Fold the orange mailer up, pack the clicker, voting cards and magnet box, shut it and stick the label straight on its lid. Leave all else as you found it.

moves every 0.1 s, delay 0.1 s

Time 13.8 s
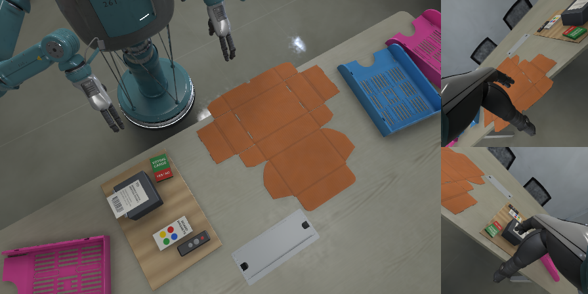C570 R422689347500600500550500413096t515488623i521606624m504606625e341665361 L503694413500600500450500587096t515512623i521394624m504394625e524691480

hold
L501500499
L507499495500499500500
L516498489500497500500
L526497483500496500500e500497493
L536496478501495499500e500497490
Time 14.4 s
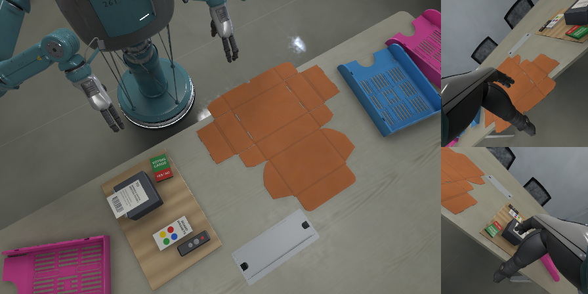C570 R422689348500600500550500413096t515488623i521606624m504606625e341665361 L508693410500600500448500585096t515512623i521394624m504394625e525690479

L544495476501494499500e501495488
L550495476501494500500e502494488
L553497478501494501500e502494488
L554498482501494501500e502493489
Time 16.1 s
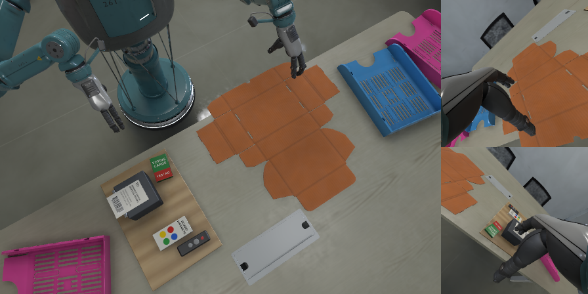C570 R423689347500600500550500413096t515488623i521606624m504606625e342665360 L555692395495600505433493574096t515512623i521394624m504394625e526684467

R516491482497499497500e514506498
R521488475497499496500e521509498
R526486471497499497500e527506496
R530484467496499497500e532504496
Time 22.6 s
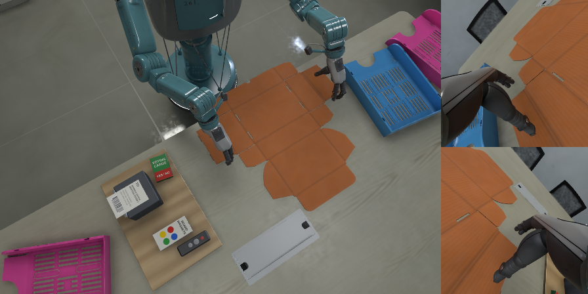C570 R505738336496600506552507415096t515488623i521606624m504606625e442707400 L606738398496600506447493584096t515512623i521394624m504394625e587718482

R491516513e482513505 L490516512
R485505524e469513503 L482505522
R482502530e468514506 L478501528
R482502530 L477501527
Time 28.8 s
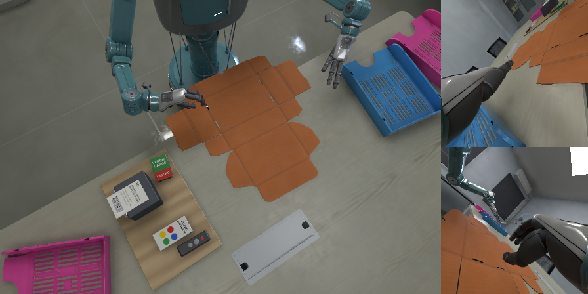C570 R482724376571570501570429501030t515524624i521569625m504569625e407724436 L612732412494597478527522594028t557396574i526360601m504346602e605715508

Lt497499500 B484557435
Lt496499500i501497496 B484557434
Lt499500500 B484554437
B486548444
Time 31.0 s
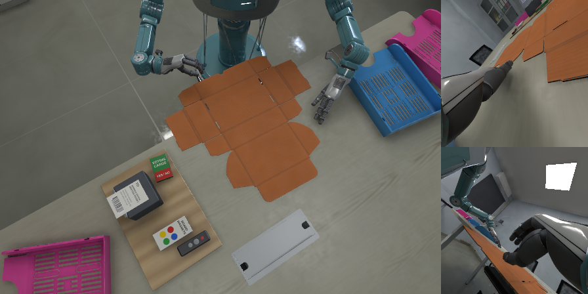C570 R484734415587548487548412493030t515524624i521569625m504569625e434733490 L607752387491598482542520588028t555396574i526360601m504346602e626722486

R520526507500498497500
R523520498
R524512492
R525505488
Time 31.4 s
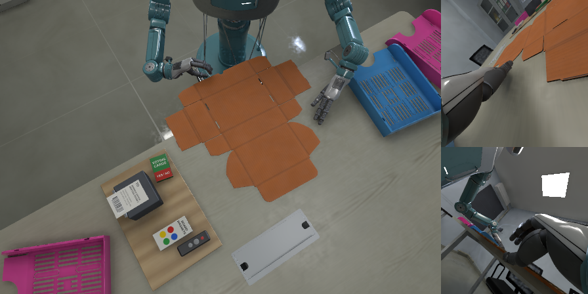C570 R493743417589543490543410495030t515524624i521569625m504569625e441734488 L607752387491598482542520588028t555396574i526360601m504346602e626722486

R524498487e507498487
R516483491502500502500e497497493
R506469495504500503500
R502460496505500503500
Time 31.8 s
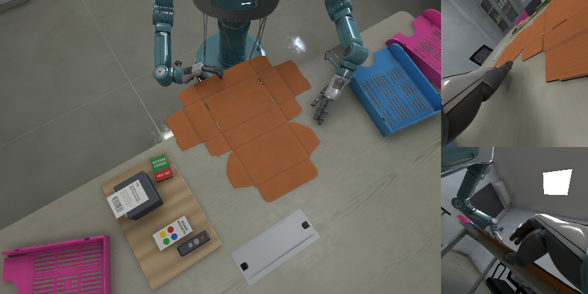C570 R501739413589545491545411493030t515524624i521569625m504569625e441733485 L607752387491598482542520588028t555396574i526360601m504346602e626722486

R502457495506501503500
R503454493507501503500t500501501
R504451492508500503500
R506449489508500504500
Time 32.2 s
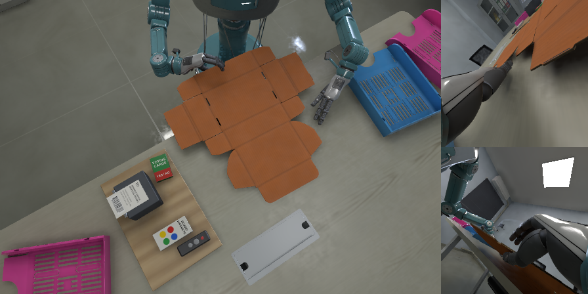C570 R502720411586551495549414485030t515524625i521569625m504569625e436730480 L607752387491598482542520588028t555396574i526360601m504346602e626722486

R507450487508500504500
R508451485508500504500
R508451484508500504500
R509451483508500503500t499501499e496470464
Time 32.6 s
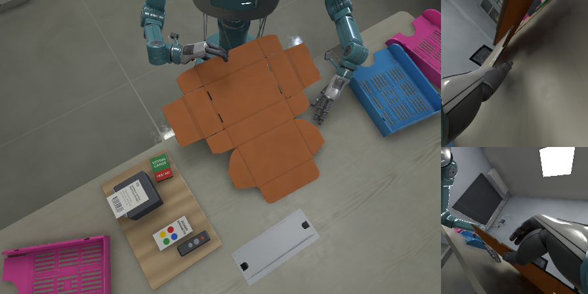C570 R506699405582557502555420475030t515524625i521569625m504569625e434721466 L607752387491598482542520588028t555396574i526360601m504346602e626722486

R509456483507500503500 L498500498
R506473488505500502500 L488502485498505501500
L476504472497511502500
L470504466497514502500
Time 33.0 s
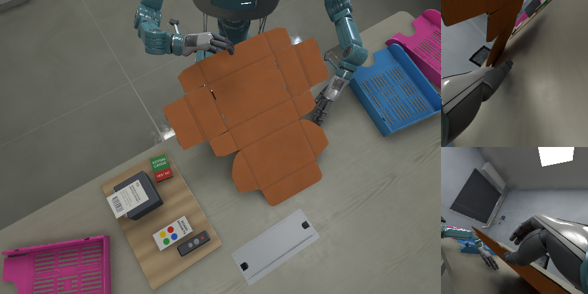C570 R509684400580560507558425468029t514524624i521569625m504569625e434712457 L604753382489597480547522586028t555396574i526360601m504346602e623722479

Rt501501500 L470504465496514502500
L472505466495514504500
L474507467494514506500
L476509469493513507500
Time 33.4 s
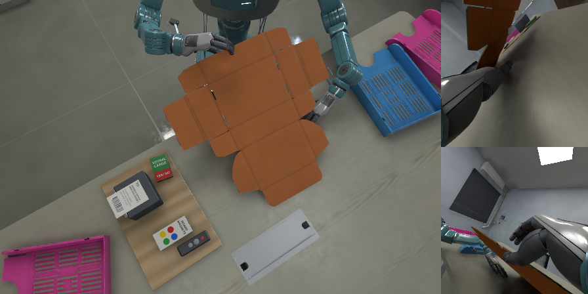C570 R509684400580559507558425468029t515525624i521569625m504569625e434712457 L591755367480595478562530572028t555396574i526360601m504346602e614720462

R499503502499500500500 L479509472493512507500
R495519509496500498500 L487506483495508504500
R491538515493500496500 L495502494
R490548518492500496500t501500500 L500501500
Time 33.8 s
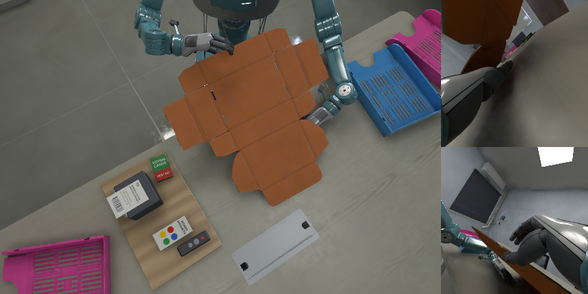C570 R507690402581558504557423471029t515525624i521569625m504569625e433719464 L583758357469591474569541559028t555396574i526360601m504346602e607716451

R491549517492500496500
R492550516492500496500
R493551514492500496500
R494551512492500496500t499500500
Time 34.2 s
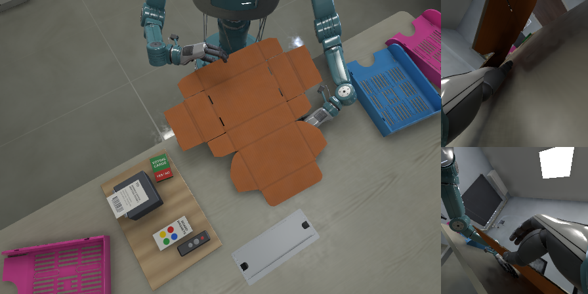C570 R503711409585553497551416481030t516524624i521569625m504569625e436729479 L583758357469591474569541560028t555396574i526360601m504346602e607716451

R495551510492500496500
R496547507493500497500
R497542506494499497500
R498539504495499498500
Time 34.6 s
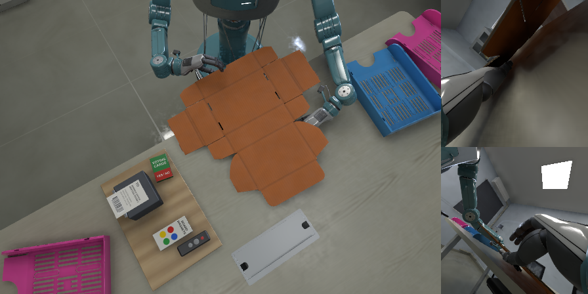C570 R501732413588547492546412490030t515524624i521569625m504569625e441733485 L583758357469591474569540560028t555396574i526360601m504346602e607716451

R498535504495500498500e502501500
R499521502e497499499
R499507500
hold
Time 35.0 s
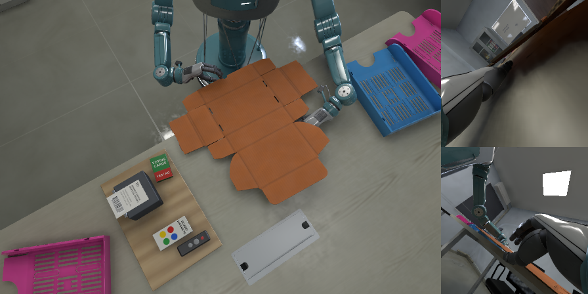C570 R501744414590543490543410495030t515524624i521569625m504569625e441733485 L583758357469591474569540560028t555396574i526360601m504346602e607716451

R500500500
L500500500
R494498506500501501500
R484494517500503502500
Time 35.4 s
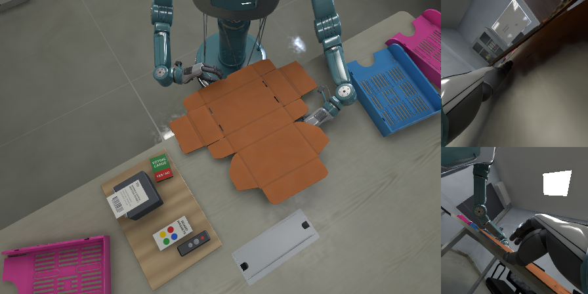C570 R500743415589544489544410495030t515524624i521569625m504569625e440734486 L583758357469591474569540560028t555396574i526360601m504346602e607716451

R482488518501506504500
R489481508502511506500
R495476498503514508500
R496476493502515509500
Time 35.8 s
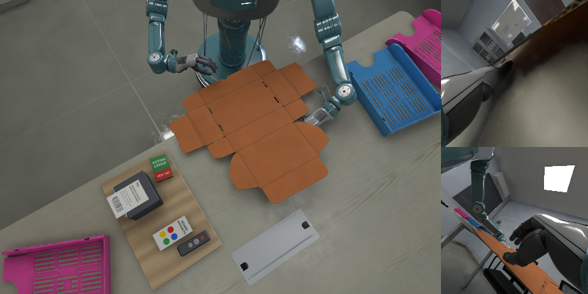C570 R494736418582553478551415486030t515524624i521569625m504569625e433734499 L583758357469591474569541560028t555396574i526360601m504346602e607716451

R495480487503513510500
R494485479505509512500
R494490473507506514500
R493494469508506514500
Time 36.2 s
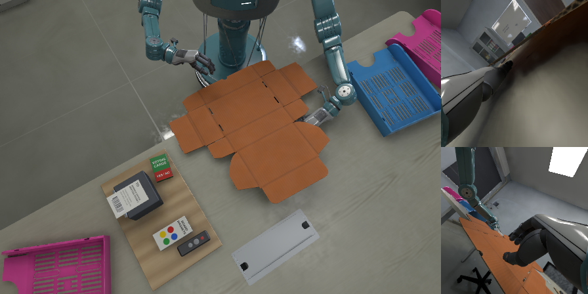C570 R491730409567568471562427472030t515524624i521569625m504569625e426730494 L583758357469591474569540560028t555396574i526360601m504346602e607716451

R492495467508506515500
R491495466507506515500
R492496467507506515500
R495498468508506515500
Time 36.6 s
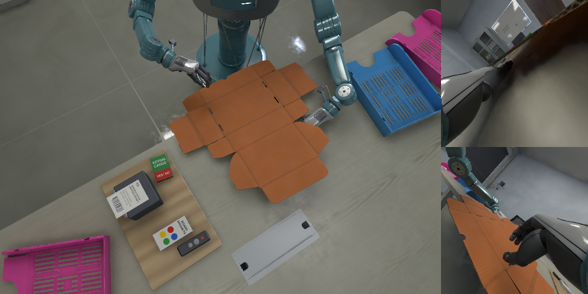C570 R487729395547584474573446459030t515524624i521569625m504569625e422722479 L583758357469591474569540560028t555396574i526360601m504346602e607716451

R505504473508505514500
R519515482509504511500
R531524490510503509500
R539528495510503508500
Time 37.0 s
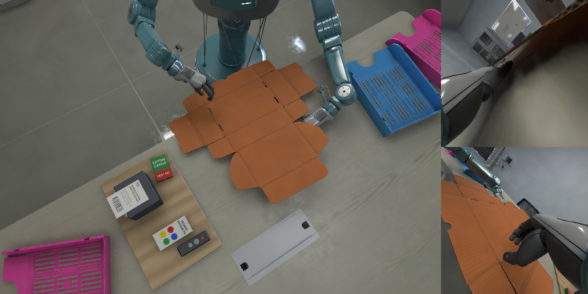C570 R494735387530594484578466448030t515524624i521569625m504569625e429718466 L583758357469591474569540560028t555396574i526360601m504346602e607716451

R532523497508503506500
R516512499
hold
hold
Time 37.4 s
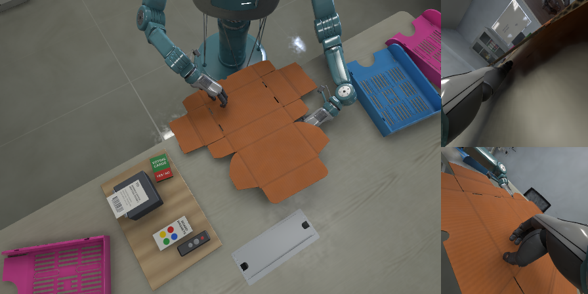C570 R502741386525596491579474444030t515524624i521569625m504569625e435718462 L583758357469591474569540560028t555396574i526359601m504346602e607716451

hold
Rt505502500i500505501m500501501
Rt529515497i501523500m500514504
Rt547535485i503546493m500541502
Rt545552469i505562475m500559492
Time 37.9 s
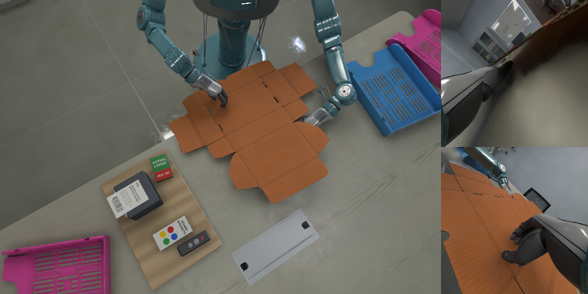C570 R502741386525596490579474444034t534532624i522585626m504579628e435718463 L583758357469591474569540560028t555396574i526359601m504346602e607716451

Rt518559457i504547475m501564474
Rt495547463i502523483
Rt487527478i501506494
Rt492509493i501503496m500507493
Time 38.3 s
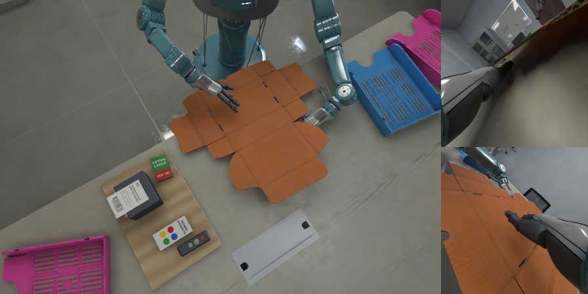C570 R502741386525596490579474444032t565597578i526639602m504649606e435718463 L583758357469591474569540560028t555396574i526359601m504346602e607716451

Rt493503500i501504495m500503497
R502510498
R506527495500501500500
R507534495500502500500t499501499
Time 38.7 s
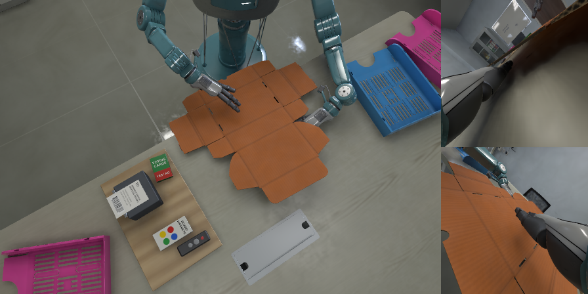C570 R502744386525596490578474444030t556603575i527643597m505653602e437719463 L583758357469591474569540560028t555396574i526359601m504346602e607716451

R504528497
R501521499
R500519500
R500516500m499497504 L498496495499501501500
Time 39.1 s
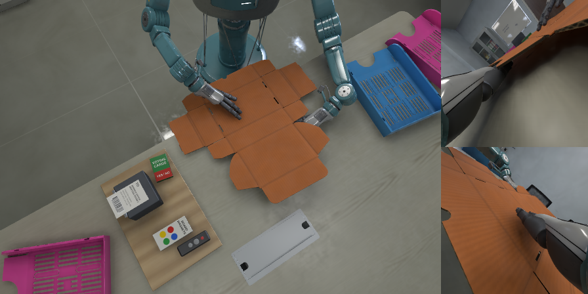C570 R504755384526596489577473443031t556604574i527644596m505657598e439722465 L583758358469591474569540560028t555396574i526359601m504346602e607716451

R500512501 L494488486497502503500i501497496
Ri499497503m499495506 L490479487496501505500i501497495
Ri500497504 L489472500495500506500i501496494
Rm500494508 L488471514496500505500i500496494
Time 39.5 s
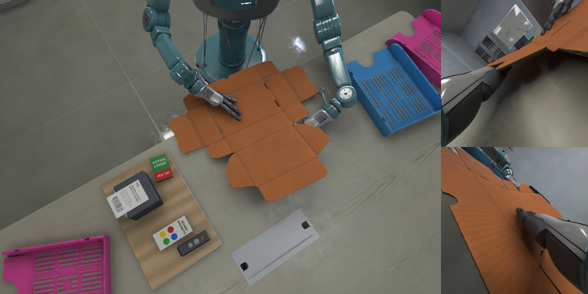C570 R504756384528595487576470443035t556604574i526648591m504660593e439722466 L580752354464588470568547557028t555396575i527359600m504346602e606715450

Rm500492511 L486473522497500504500i500497494
Ri501494507m500490513 L483478526t503500499i500499498
Ri500494508m499489514 L483483530500501500500i500500499
Ri499493508m498488514 L484488533502501498500t504500498
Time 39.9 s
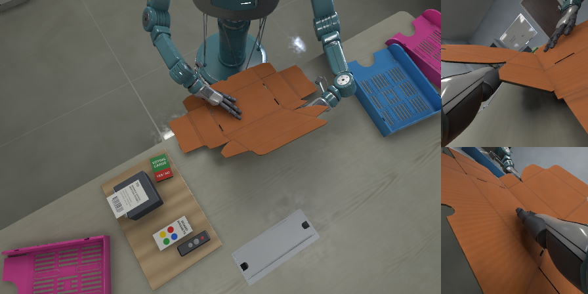C570 R504756384529595486576469443034t556604574i528646593m506659594e439723466 L574742363460586467566552555028t553396576i526359600m504346602e610722461

Ri499493508m498488514 L483494534502500498500i500500499e506513527
Ri499494507m497488513 L484502533502500497500t504500497i500497496e503512527
Rm497488512 L485509533503501497500e503510525
Ri498496505m496488512 L487515531504501495500e504508523
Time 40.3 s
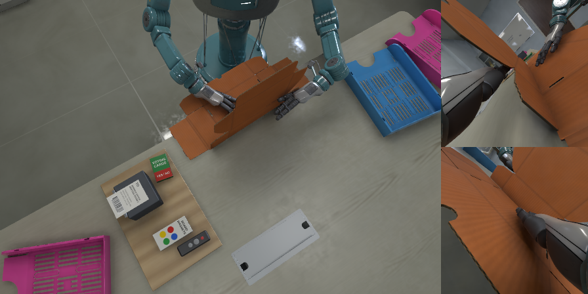C570 R504756384528595487577469444029t556604574i528643598m506654601e440722466 L567740377464588469567547557026t552394573i526361602m504346602e612727473

L489520529505501494500t507503500e503507521
L492517522504501494500t507503501
Ri499498501m496489511 L497509510
L500503502t505503502i501497496
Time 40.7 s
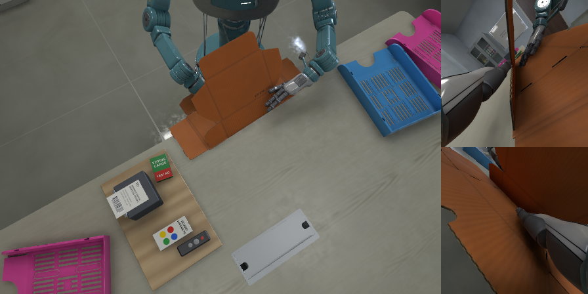C570 R505756384528595487577469444029t556604574i527642599m506653602e440723466 L563747389470592475571539559027t555395573i526360601m504346602e613729479

Ri499497503m495489512
Ri499497503 Lt505503502
Rm495488512
Ri499498502m495487513 L504496490498501502500
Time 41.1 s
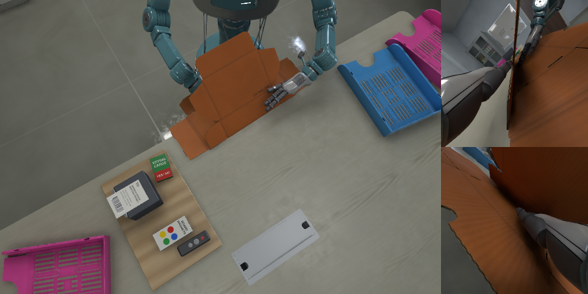C570 R505756384528595487577469444029t556604574i527642598m505654602e439723466 L563747389470592476571539559027t555395573i527360601m504346602e613729479

Ri499498502m495486513 L510485473495501505500t505504502i500497496
Rm495487512 L516481459494500507500
L519487453495500506500
Rm495488510 L521497453496500504500t502501501
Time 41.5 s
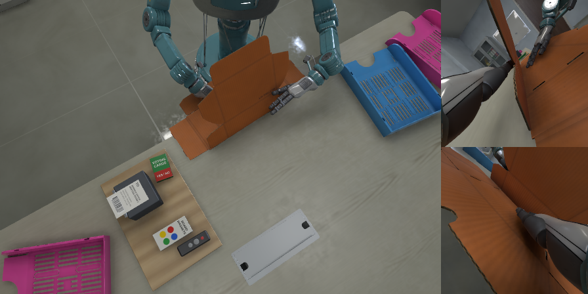C570 R505756384528595486577469444028t556604574i526642599m505653603e440723466 L568741377463588471568547556030t559399575i526360601m504346602e612725468

Ri500500501m495489510 L522507455497500503500t501500500
Ri500499501 L527511468t496497499
Ri500499501 L535508488501499498500t494497499
L544502504503499495500
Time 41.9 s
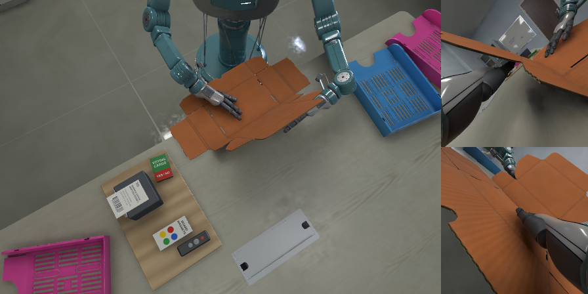C570 R505756384528595487577469444029t556604574i526642598m504654601e440723466 L579743361460586468566551554030t559398575i526360601m504346602e611718457

Ri500500501 L548499512504499494500
L549498515505500494500
Ri500499500 L549498516505500494500
L547497516505500494500
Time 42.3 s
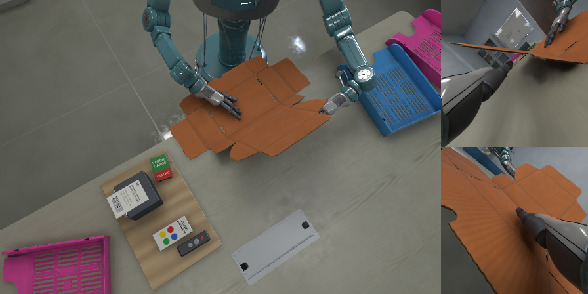C570 R505756384528595487577469444030t556604574i526643597m504654601e440723466 L600742367467591473570543557028t555396575i526360601m504346602e621713460

Ri500499501m495488512 L542495517505499494500
Ri501500499 L530490519507496493500
L513485522509492492500
Ri501501498 L499480524510489491500
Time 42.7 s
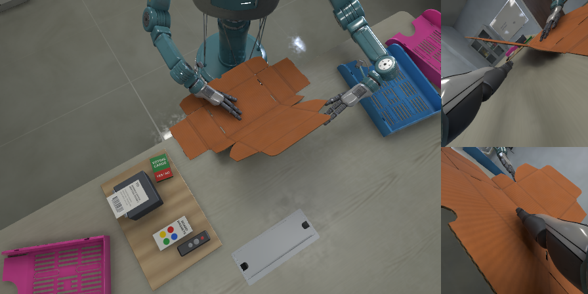C570 R505756384528595487577469444029t556604574i526642599m504653602e440723466 L615739376477595480571530564028t555396575i526360601m504346602e630710467

L492478525510488491500
L491478526510488491500
Ri500501497 L491478526510489491500
Ri500501497 L493483520508491494500
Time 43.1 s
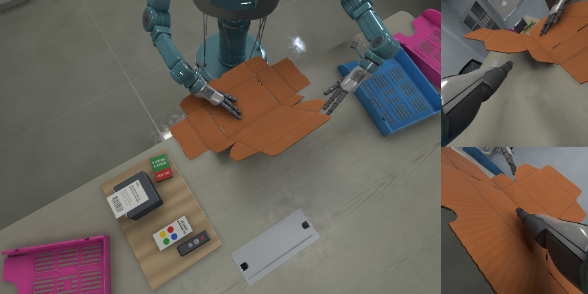C570 R505756384528595487577469444029t556604574i527642599m504653602e440723466 L613730387494599492561510579028t555396575i526360601m504346602e638705476

Ri501501496 L496492509
Ri501502495 L499499501502499500500
Ri501502494
Ri500500499 L500501499500500500500
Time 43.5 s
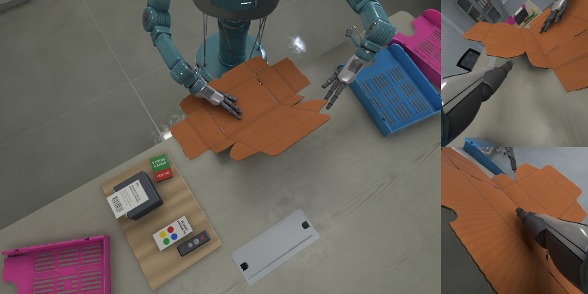C570 R505756384528595487577469444030t556604574i527644595m504654601e440723466 L612726392498600497556503583028t555396575i526360601m504346602e639704477

Ri500499503m495487512
Ri499498504
Ri499498504
Ri500500501
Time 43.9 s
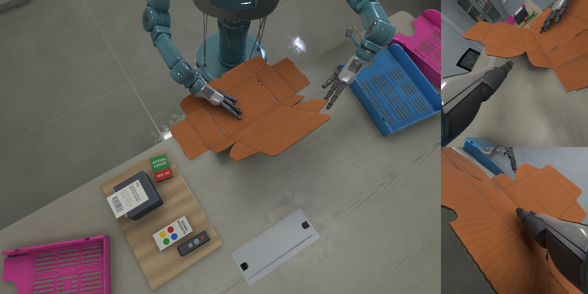C570 R505756384528595487577469444030t556604574i527643596m504654601e440723466 L612726392498600497556504583028t555396575i526360601m504346602e640704477

Ri500499501 L499501498
Ri500501500m495487513
hold
hold
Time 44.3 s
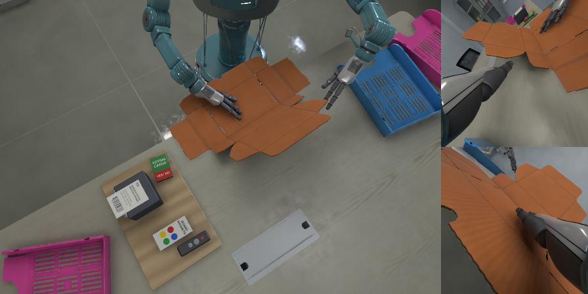C570 R505756384528595487577469444030t556604574i527644596m504654601e440723466 L612726391498600497556504583028t555396575i526360601m504346602e639704477

Rm495486513
Lt511507504i499502502m500503503
Lt523532520i498513512m500511510
Lt514562538i496521517m500524518
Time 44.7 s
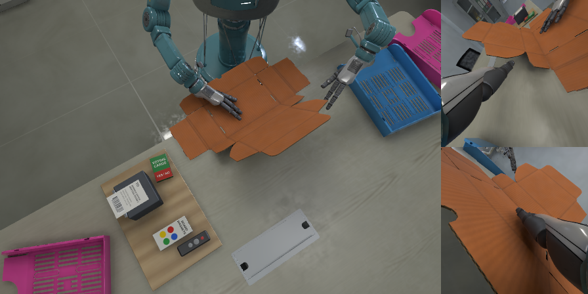C570 R505756384528595487577469444030t556604574i527644597m504654602e440723466 L612726391498600497556504583033t567406581i525365606m504351606e639704477

Lt479584544i496528517m500536518
Lt442585529m500532512
Li499512506m500521505
Lt472528499
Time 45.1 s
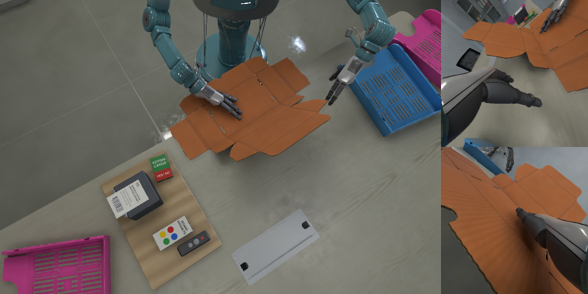C570 R505756384528595487577469444030t556604574i527644597m504654602e440723466 L612726391498600497556504583096t528502626i521392623m504390625e639704477

Rm495486513 Lt493511497m500504501
L498503501t494504498
L488518510500495500500t494502499m500501500e495513513
L476532517500491500500
